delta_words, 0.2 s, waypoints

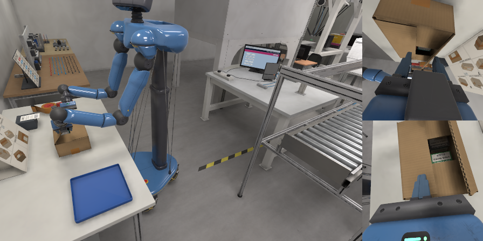R -714 747 1130, 36 74 -57, -85 0 -53, 0. L -660 698 941, -34 79 52, -85 -2 -52, 56. Base. Camera 870, 3 53 85, 100 -6 0

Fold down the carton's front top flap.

R left 2 down 4 tipaway 0 L right 10 down 25 away 7 tipnear 2 tipright 2 close 1 B500500500
